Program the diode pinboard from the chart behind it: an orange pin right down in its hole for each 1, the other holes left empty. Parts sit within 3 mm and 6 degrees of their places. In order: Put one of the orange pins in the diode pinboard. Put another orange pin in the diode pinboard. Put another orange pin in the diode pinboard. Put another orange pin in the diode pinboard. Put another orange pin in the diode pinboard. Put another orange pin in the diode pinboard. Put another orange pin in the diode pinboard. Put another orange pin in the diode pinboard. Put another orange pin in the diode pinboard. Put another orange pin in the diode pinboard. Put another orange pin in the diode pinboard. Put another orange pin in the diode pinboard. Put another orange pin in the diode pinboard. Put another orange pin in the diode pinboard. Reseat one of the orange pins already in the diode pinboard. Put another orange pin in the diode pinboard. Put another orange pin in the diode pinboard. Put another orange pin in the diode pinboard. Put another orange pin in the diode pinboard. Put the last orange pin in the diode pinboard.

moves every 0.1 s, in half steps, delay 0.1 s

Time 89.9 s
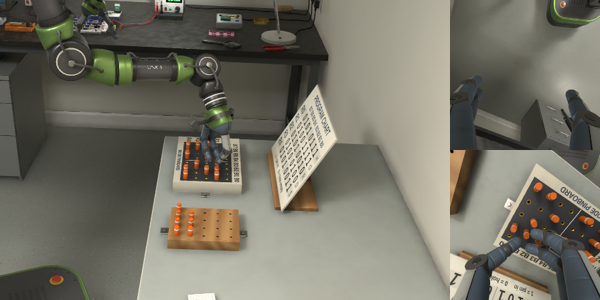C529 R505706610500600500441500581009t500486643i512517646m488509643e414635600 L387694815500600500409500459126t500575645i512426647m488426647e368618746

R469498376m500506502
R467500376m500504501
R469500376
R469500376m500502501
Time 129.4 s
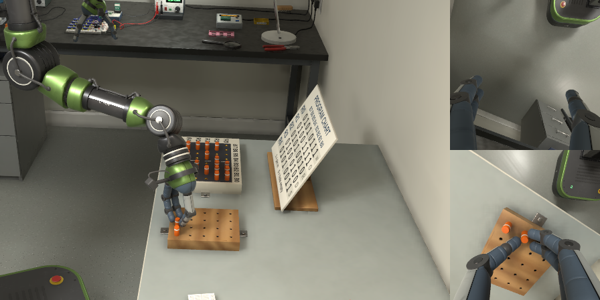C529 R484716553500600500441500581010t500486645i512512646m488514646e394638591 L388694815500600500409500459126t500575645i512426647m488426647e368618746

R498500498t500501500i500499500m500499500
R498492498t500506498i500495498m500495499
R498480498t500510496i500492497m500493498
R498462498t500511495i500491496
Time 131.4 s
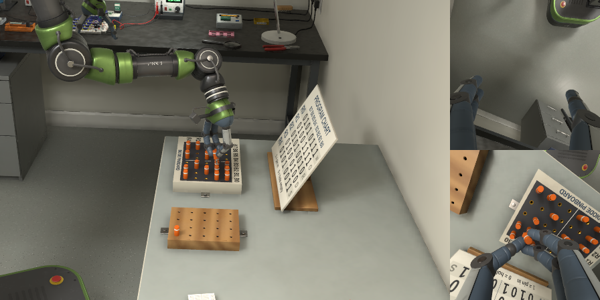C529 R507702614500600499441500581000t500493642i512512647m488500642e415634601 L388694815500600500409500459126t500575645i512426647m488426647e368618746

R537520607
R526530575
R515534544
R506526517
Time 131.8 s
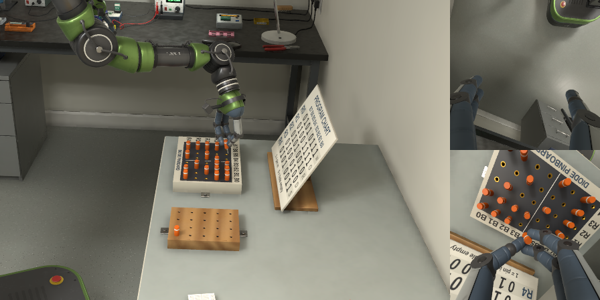C529 R514704633500600499441500581000t500493643i512512647m488500642e428628610 L388694815500600500409500459126t500575645i512426647m488426647e368618746

hold
hold
hold
hold
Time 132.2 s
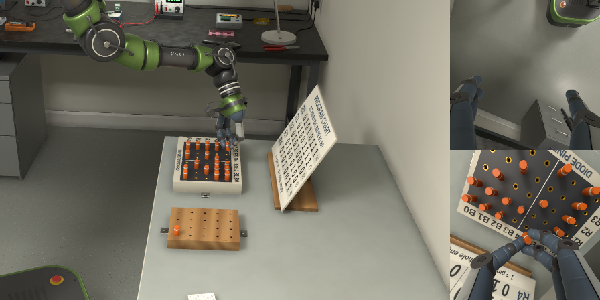C529 R515708635500600500441500581000t500493643i512512647m488500642e430627612 L388694815500600500409500459126t500575645i512426647m488426647e368618745

R490506497
R484512498
R482518498t500516493i500474486
R490520497
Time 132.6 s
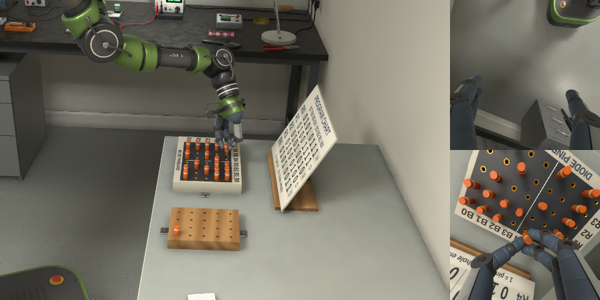C529 R513709635500600500441500581000t500493643i512512647m488500642e429627612 L388694815500600500409500459126t500575645i512426647m488426647e368618746

R499524494
R507528493
R509532493t500516492i500473485m500492496
R505538492
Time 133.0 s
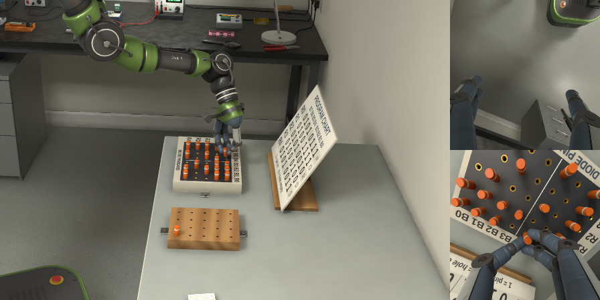C529 R514713635500600500441500581000t500493643i512512646m488500642e430626612 L387694815500600500409500459126t500575645i512426647m488426647e368618746

R503532494
Rt500513494i500480490m500495497
R496510496t500504498i500493498m500498499
R496504496t500499500i500501501m500501500
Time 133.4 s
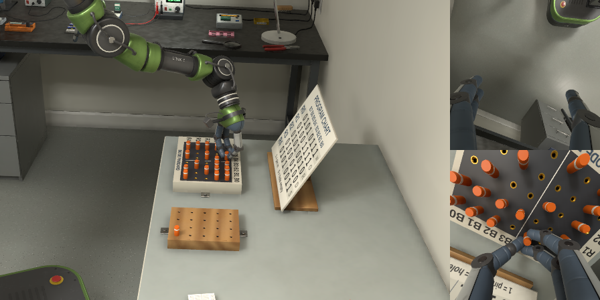C529 R514716635500600500441500581000t500493643i512512645m488499642e434624614 L387694815500600500409500459126t500575645i512426647m488426647e368618746

R496496496t500498500i500502501m500502500
R498486498t500497500i500503500m500504500
R496468498t500496500i500504500m500505500
R493452491t500494501i500505500m500511503
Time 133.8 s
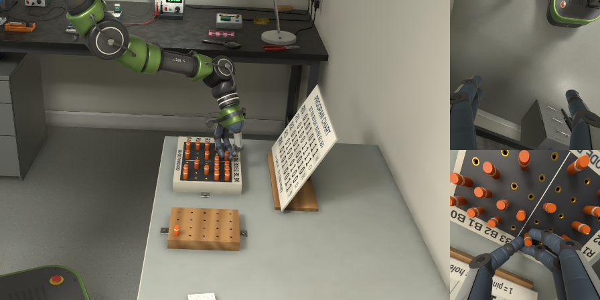C529 R514715634500600500441500581001t500490644i512515646m488502642e432625613 L388694815500600500409500459126t500575645i512426647m488426647e368618746

R482446458t500494501i500505500m500512503
R472452421t500495501i500502500m500511503
R464470387t500496501i500499500m500507502
R460484371m500504502
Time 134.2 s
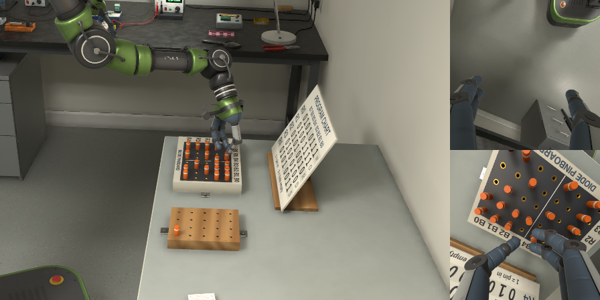C529 R511707627500600500441500581016t500484645i512519646m488514645e425630608 L387694815500600500409500459126t500575645i512426647m488426647e368618746

R456496366
R456498366m500502501
R456500366
R456500366
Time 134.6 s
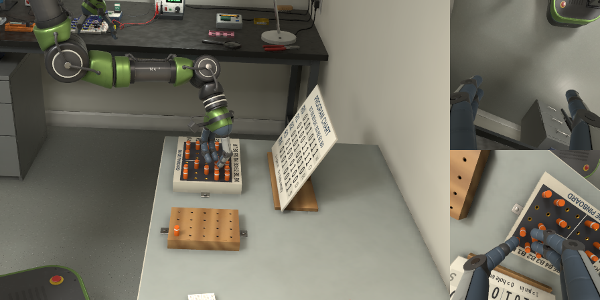C529 R504706604500600500441500581018t500482645i512517646m488517646e412635598 L388694815500600500409500459126t500575645i512426647m488426647e368618746

R454500366
R454500366
R456500366
R456500366
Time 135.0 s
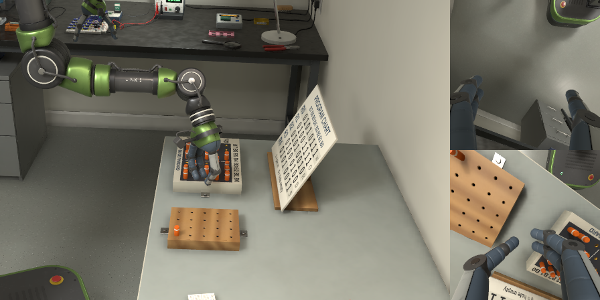C529 R497706582500600501441499580018t500482645i512517646m488517647e402637593 L388694815500600500409500459126t500575645i512426647m488426647e368618746

R456500366
R456502368
R457508373
R460516383
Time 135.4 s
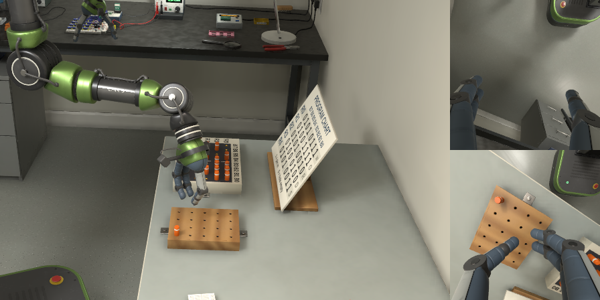C529 R490706559500600501441499581018t500482645i512517646m488517647e396638591 L388694815500600500409500459126t500575645i512426647m488426647e368618746

R469526412
R482530444
R491524473
hold
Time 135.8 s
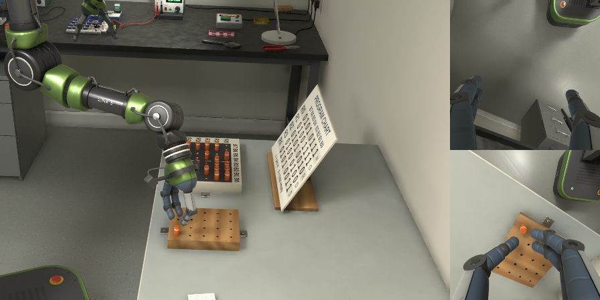C529 R485710545500600500441500581018t500482645i512517646m488517647e395638590 L388694815500600500409500459126t500575645i512426647m488426647e368618746

hold
hold
R498510500
R498520500t500503500i500497500m500496500
R498526500t500504500i500496500m500495500
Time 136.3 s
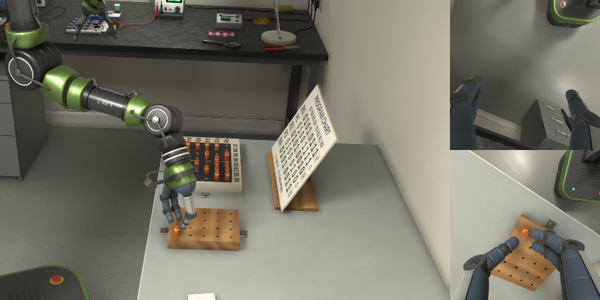C529 R485711545500600500441500581018t500482645i512517646m488517647e396638590 L388694815500600500409500459126t500575645i512426647m488426647e368618746

R498526500t500504500i500496500
R498518498t500504500i500496500m500495500
R498510498t500502500i500499500m500498500
Rt500508497i500494498m500493498
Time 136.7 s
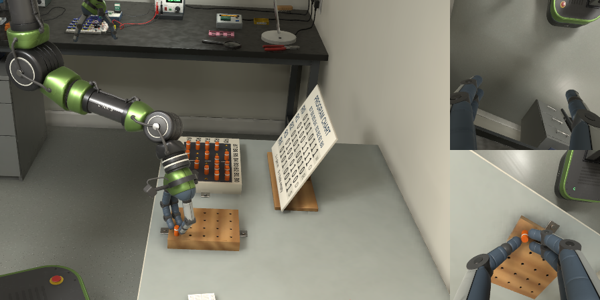C529 R485716545500600500441500581010t500486645i512513646m488513647e396638589 L388694815500600500409500459126t500575645i512426647m488426647e368618746

Rt500501500i500499500m500499500
R498492500t500505498i500496498m500496498
R500480500t500507497i500492497m500495498
R500462500t500508496m500494497
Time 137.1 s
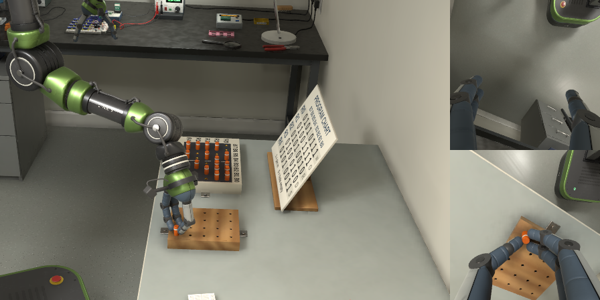C529 R485716545500600500441500581005t500489645i512512646m488509646e396638589 L388694815500600500409500459126t500575645i512426647m488426647e368618746

R500446502t500509496i500490497m500494498
R504434521t500516492i500484493m500490495
R511434547t500519490i500480491m500488494
R523450581i500478490
